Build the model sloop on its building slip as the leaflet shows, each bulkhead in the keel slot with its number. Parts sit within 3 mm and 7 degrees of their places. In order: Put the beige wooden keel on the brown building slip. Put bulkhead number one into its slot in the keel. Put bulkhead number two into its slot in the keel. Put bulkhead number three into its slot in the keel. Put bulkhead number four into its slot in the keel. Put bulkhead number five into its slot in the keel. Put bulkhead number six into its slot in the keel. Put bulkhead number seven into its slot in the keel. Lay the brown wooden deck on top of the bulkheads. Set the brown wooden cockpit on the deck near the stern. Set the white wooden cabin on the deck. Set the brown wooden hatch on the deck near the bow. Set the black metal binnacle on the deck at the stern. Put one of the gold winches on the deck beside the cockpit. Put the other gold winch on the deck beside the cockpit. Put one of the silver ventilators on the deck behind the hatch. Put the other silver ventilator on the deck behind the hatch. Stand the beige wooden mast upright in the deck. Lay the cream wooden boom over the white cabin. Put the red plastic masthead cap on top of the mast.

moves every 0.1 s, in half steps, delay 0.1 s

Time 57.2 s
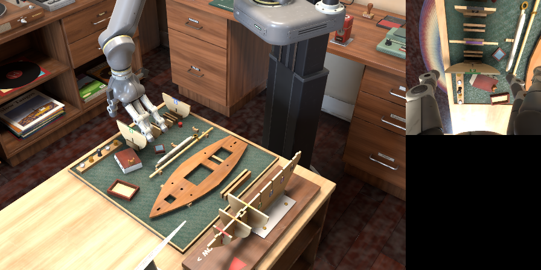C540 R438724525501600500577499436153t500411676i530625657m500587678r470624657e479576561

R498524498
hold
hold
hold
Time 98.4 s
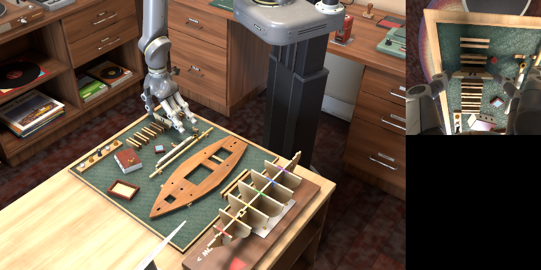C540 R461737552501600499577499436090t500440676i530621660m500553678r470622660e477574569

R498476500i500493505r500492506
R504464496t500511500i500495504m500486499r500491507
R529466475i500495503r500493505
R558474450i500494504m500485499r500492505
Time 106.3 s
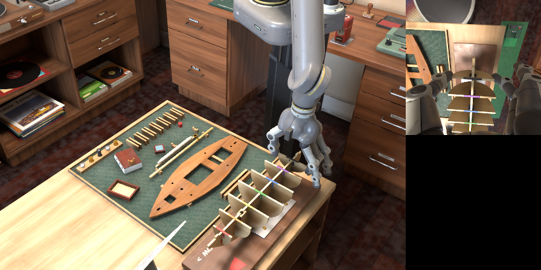C540 R560716471497600503576504435087t500442676i530595676m500552678r470594676e554567524

R498502500t500505500m500493500
Rt500499500m500499500
Rt500498500m500501500
R498502498t500497501m500502500
R498500498t500497501m500503500
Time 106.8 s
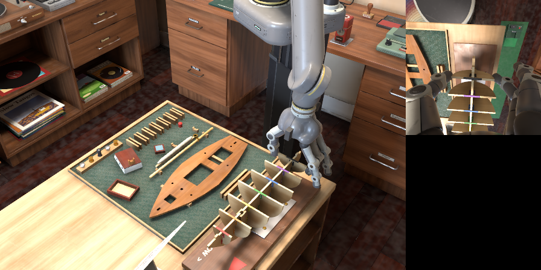C540 R560716471497600503576504435090t500440676i530595676m500554678r470594676e554567524

R498494500t500492501i500508496m500509500r500509496
R498474500t500490500i500519490m500513500r500519490
R498456500t500491499i500520488r500520488
R498466498t500495499i500515489r500516489
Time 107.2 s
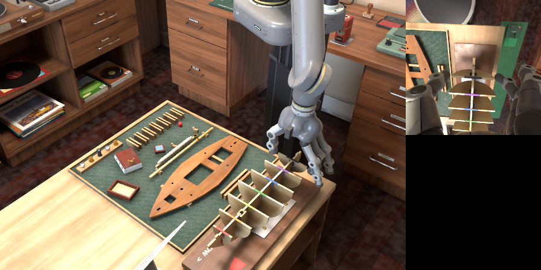C540 R560712471497600503576504436109t500432677i530608670m500564678r470608670e554563527

Rt500499499i500510492r500512491
Rt500502499i500509493r500509493
R498504500i500506495
Rt500501500
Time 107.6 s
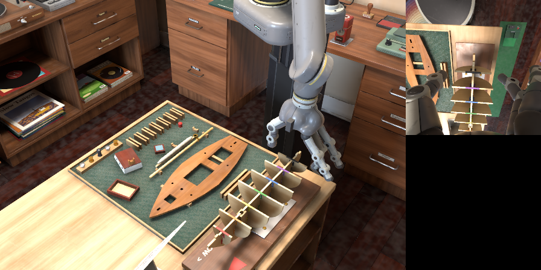C540 R560709471497600503576504435114t500430676i530623659m500567678r470623659e553562528

Rt500496501i500497503m500504501r500496503
Rt500489502i500486511m500510502r500485511
Rt500482501i500475517m500513501r500477515
Rt500483500i500473516m500513500r500473515
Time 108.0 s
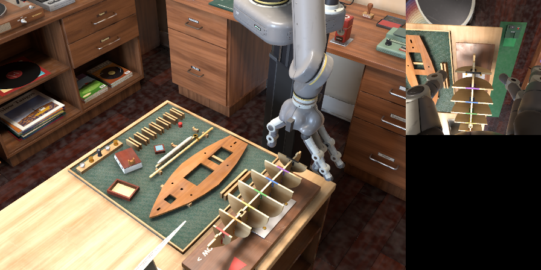C540 R560709471497600503576504435129t500423677i530615665m500575680r470614665e553562528

Rt500490499i500481509m500510499r500481510
Rt500494498i500490504m500509498
Rm500505499r500496502
hold
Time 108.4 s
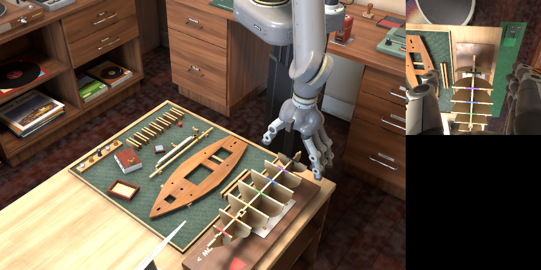C540 R560709471497600503576504435153t500410677i530592677m500589678r470592678e553562528

R494498502t500499500i500498501m500499500
R478472513i500497500r500497500
R457450531t500501500e493448550
R428454554498500498500i500499500e478444559
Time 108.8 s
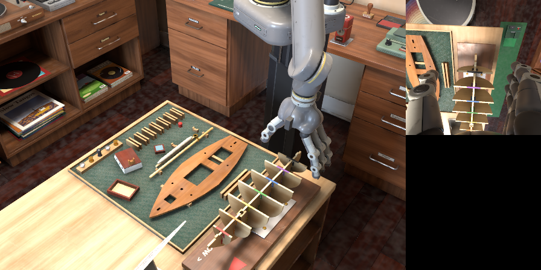C540 R557705473497600503576504436153t500408676i530589678m500588678r470589678e551557533

R406476569
R390502561500500498500
R385522547500500498500
R381538529500500498500
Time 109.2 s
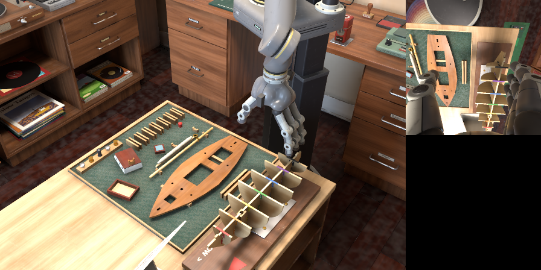C540 R537701487499600502577502436153t500409676i530589678m500588678r470588678e539551541

R382548515
R384560503500500500500
R388568497498500500500
R398578495498500498500
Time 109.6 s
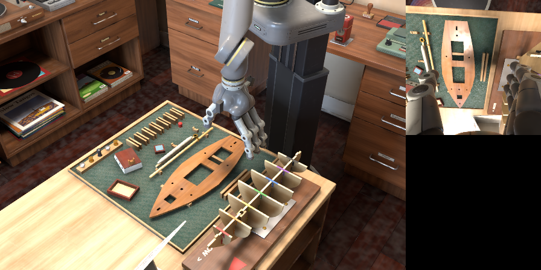C540 R512712490500600501577501436153t500409676i530589678m500588678r470588678e522560536

R410586495
R438580496498500500500
R470566497
R490540498
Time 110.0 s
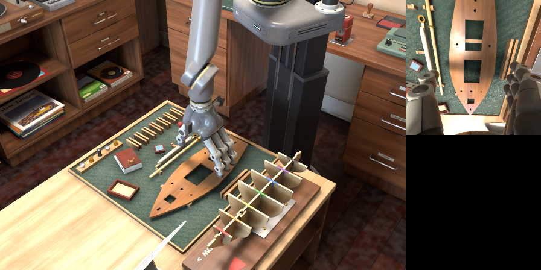C540 R495729490502600501577499436153t500409676i530589678m500588678r470588678e509574531

R496518498498500502500
R498506498
R498506500
R498504500
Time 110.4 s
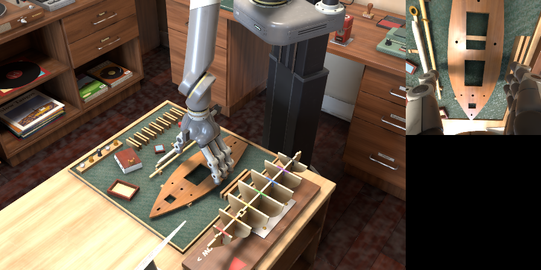C540 R495732490501600500577499436153t500409676i530589678m500588678r470588678e509576530

hold
hold
R500534496t500502501i500499501m500499501r500499501
R502562496t500505502i500497501m500497501r500497501
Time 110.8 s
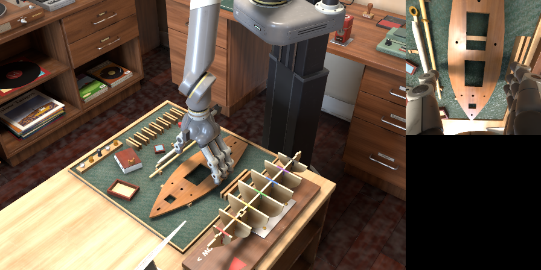C540 R495735490501600500577499436153t500409676i530589678m500588678r470588678e508578529

R502556496t500502500i500499500m500499500r500499500
R500526496498500500500t500504501i500498500m500498500r500498500
R500510500t500507502i500497501m500497501r500497501
Rt500498499i500500499m500500499r500501499
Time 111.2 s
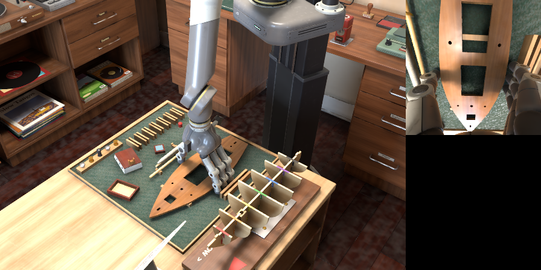C540 R496742489501600499577499436148t500414677i530586679m500585679r470585679e507584526

Ri500501499m500501499r500501499
hold
R498502500t500502499i500497500m500497500r500496500
Rt500505500i500495500m500495500r500495500
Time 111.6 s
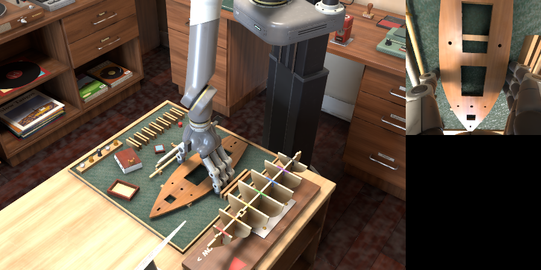C540 R496742489501600499577499436150t500412676i530585678m500585678r470585678e507584526

Rt500505500i500495500m500495500r500495500
R498504498t500504500i500496500m500501500r500495500
Rt500498500i500495500r500499500
Ri500495500
Rt500505502i500499501m500496501r500497501
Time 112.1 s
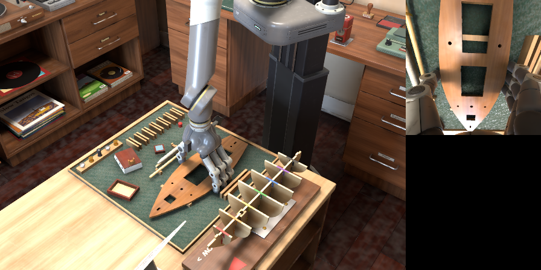C540 R496742489501600499577499436147t500414676i530579678m500584678r470580678e507584526

R496504500t500512503i500499501m500493501r500494501
Rt500516504i500496502m500492502r500493502
R498502500t500513503
R498498498t500513503i500494502m500493502r500492502
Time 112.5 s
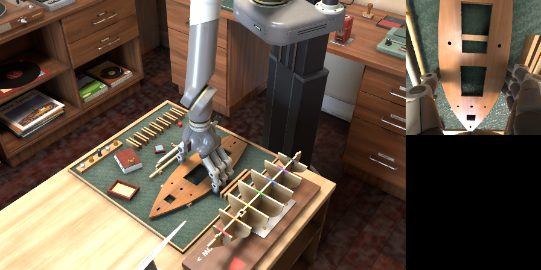C540 R495742489501600499577499436142t500416676i530579679m500581678r470580678e507584526

R498496498i500494501
R498488498
R500456498
R502422494e531428529
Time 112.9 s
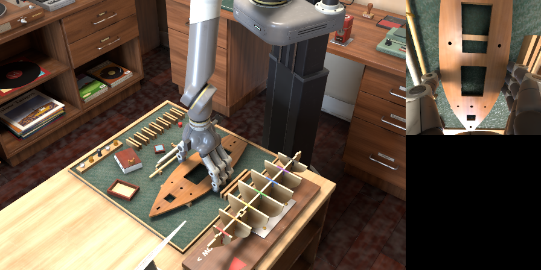C540 R495739489501600499577499436142t500417677i530579679m500581679r470580678e508580528

R507398482e543418535
R517390468e549420537
R530400445e553438526
R542418425e558462508
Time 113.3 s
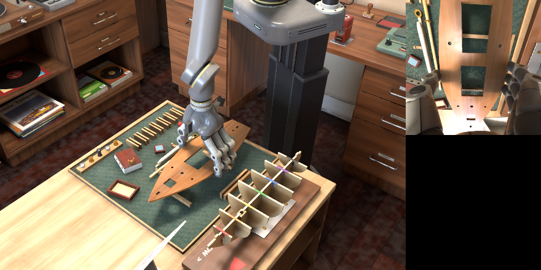C540 R498717484500600499577499436142t500417677i530579678m500581679r470580678e517565535

R559442410
R571464404
R579480406
R587492413
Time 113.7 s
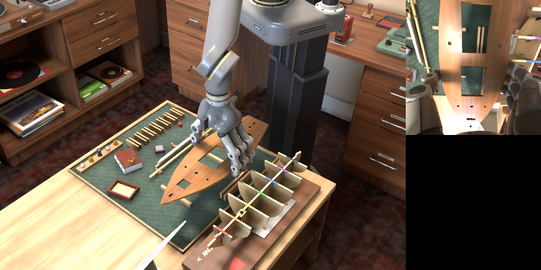C540 R512705465501600499577499436142t500417677i530579678m500581679r470580678e527566529

R592504417
R590512423
R570520440
R545524459
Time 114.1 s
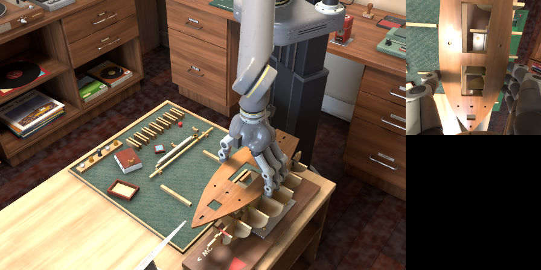C540 R532706447501600500577500436142t500417677i530579678m500581679r470580678e537574520

R521520481
R504512494
hold
R496504500
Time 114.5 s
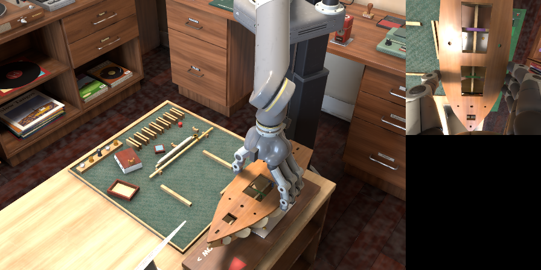C540 R537709443500600500577499436142t500417677i530579678m500581679r470580678e538577518

hold
hold
hold
R498510500
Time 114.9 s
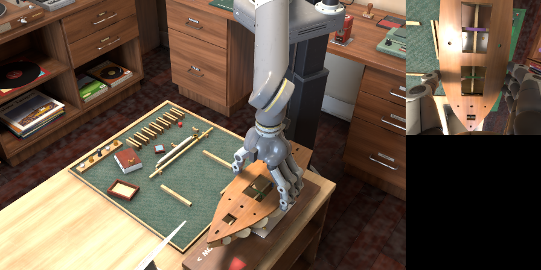C540 R536709443501600499577499436142t500417677i530579678m500581679r470580678e538577518

R498516500
R498514498500502500500
R498508498
R498506500500498500500
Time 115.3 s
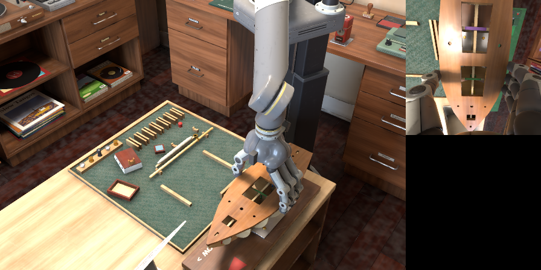C540 R536712443501600499576499435142t500417677i530579678m500581679r470580678e538578517

R496504498
R496502498500500500500
R498502500500504500500t500511502m500492501r500491501
R500502502500502500500
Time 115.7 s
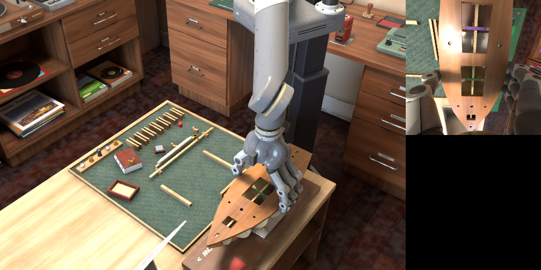C540 R536712443500600499576499435142t500416676i530579678m500581679r470579678e538579517

R500502502500498500500
R498504500
R498506498
R498508498
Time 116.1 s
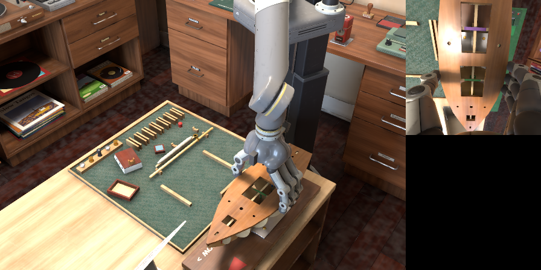C540 R536712444500600499577499436141t500416676i530578679m500580678r470579678e538579517

R498508498
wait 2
Rt500512503i500496501m500494502r500495501
Rt500509503i500502500m500496502r500501501
Rt500506503i500513497m500501501r500516497
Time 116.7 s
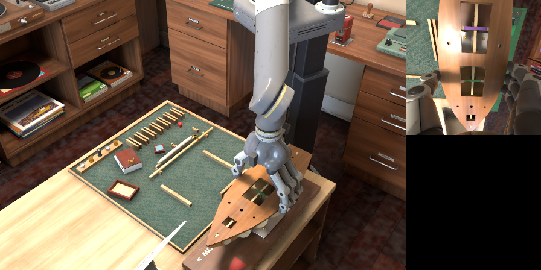C540 R536713443500600499577499436142t500416676i530579678m500581678r470579678e538579517

Rt500496501i500532488m500503501r500529491
Rt500491500i500536484m500503501r500534485
Rm500504500r500524487
Rt500495499i500512492m500505499r500515489
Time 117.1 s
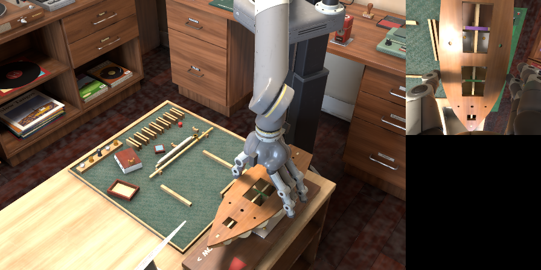C540 R536713443500600499577499436152t500411677i530613666m500586679r470612667e538579517

Ri500509493r500509492
hold
hold
Rm500501500
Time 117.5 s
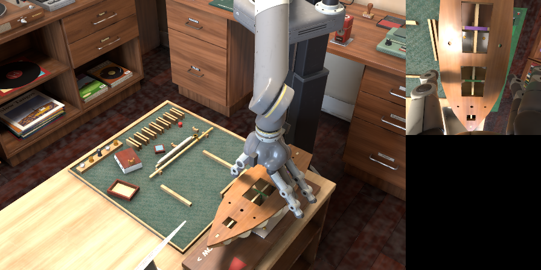C540 R536713443500600499577499436153t500408676i530625657m500590678r470624657e538579517

hold
hold
R498500498m500499500
R498480498t500509500m500490500
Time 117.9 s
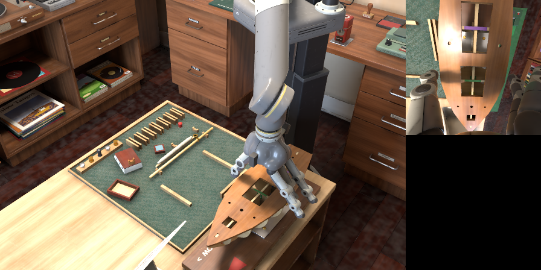C540 R536713443500600499577499436153t500408676i530625657m500591678r470624657e538579517

R492458504500502500500t500512500m500488500e515462518
R469456523500510500500t500510499m500489500
R445468542500520500500t500508499m500489500
R420482560502532498500t500507499m500489500
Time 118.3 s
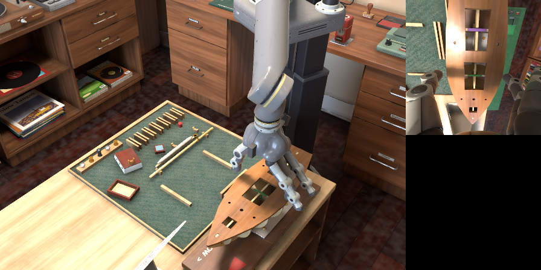C540 R532705447500600499573499432134t500420676i530625657m500577678r470625657e537571522

R408492569502540498500t500507500m500489500
R400502569500542500500t500507500m500489500
R396510561500542500500t500507500m500489500
R389522547500544498500t500508500m500489500
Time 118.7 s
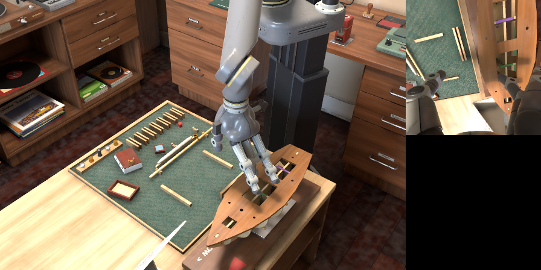C540 R513703462500600498550499413112t500428676i530625657m500563678r470625657e529565529

R385532535500544498500t500508500m500489500
R383540525500542500500t500509500m500488500
R387544517500542500500t500509500m500488500
R388548509500542500500t500509500m500495500e464540487
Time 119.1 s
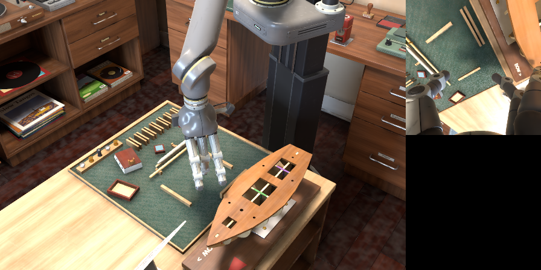C540 R488710469501600498519498402089t500437676i530625657m500549678r470625657e517572529

R386550505500542500500t500509500m500495500
R388552501500542500500t500509500m500496500
R386552499498542502500t500509500
R388554495498544502500t500511500
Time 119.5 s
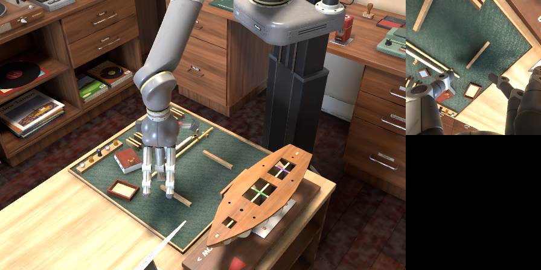C540 R464721471501600499486499401073t500447676i530625657m500542678r470625657e506587525

R392554493498542502500t500501499m500495499r500499501
R412546493498532502500t500504499i500497502m500490498r500496503
R436534494498520502500t500501500i500500499m500499500r500501500
R466520495498510502500t500507499i500499500m500496499r500499502
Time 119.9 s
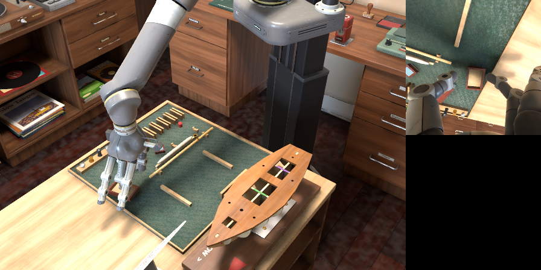C540 R443731470500600499459499409060t500453676i530622660m500536677r470622658e497603524

R488512498t500504500i500505496m500506501r500502499
R496508498i500505496
Rm500505501
Ri500503497
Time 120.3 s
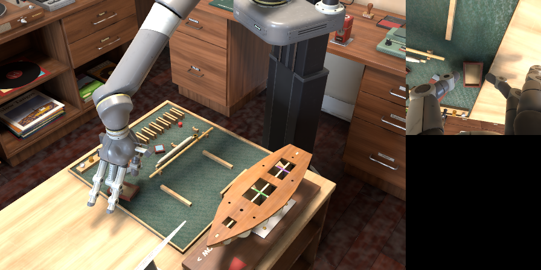C540 R440732470499600498456498410060t500457676i530622659m500540678r470624658e497605524

R498504498
hold
Ri500501499
R496510498
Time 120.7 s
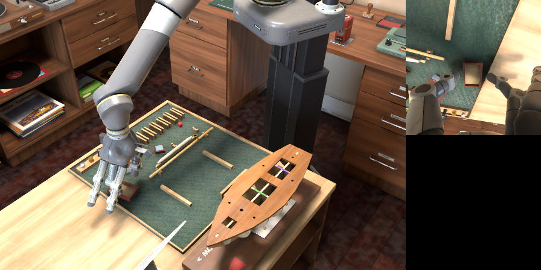C540 R441733470499600498456498410061t500457676i530624657m500541678r470624658e497605524

R498534498
R498556498
R498548496
R496526496498498500500
